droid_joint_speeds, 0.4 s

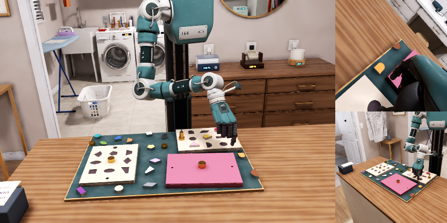R joints 17 13 -42 103 -3 -78 43, 497 9 948, -1 1 -100, 100 4 -1, 36, tips 15 12 124, 15 82 125, 6 43 74, -10 41 66, -21 39 59. Torso joints 883. Base. Camera 1405 -462 1495, -89 24 -39, 27 96 -4

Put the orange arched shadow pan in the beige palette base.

[0.31, -0.41, -0.02, -0.73, -0.34, -0.09, 0.58, 0.62, 0.000, 0.000, 0.000, 0.000, 0.000, 0.000, 0.000, 0.000, 0.000, 0.000, 0.000, 0.000, 0.000, 0.000, 0.000, 0.001, 0.000, 0.000, 0.000]
